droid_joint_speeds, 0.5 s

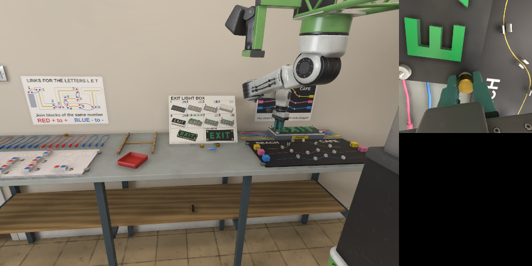R joints -21 69 91 68 -71 -81 23, 855 -180 70, 0 -1 -100, -95 -31 1, 24. Torso joints 549. Base. Camera -379 474 537, 93 -11 -36, -11 -99 2

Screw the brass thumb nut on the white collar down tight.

[0.02, 0.09, 0.14, -0.01, -0.11, 0.09, 2.06, 0.80, 0.000, 0.000, 0.000, 0.000]
